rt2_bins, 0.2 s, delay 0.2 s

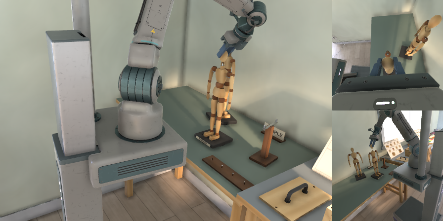R 505 190 412, -8 61 -79, 99 14 0, 33. Base. Camera -261 -812 703, 41 81 -41, 90 -44 4

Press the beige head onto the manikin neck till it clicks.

0 128 128 126 128 128 128 198 128 128 128
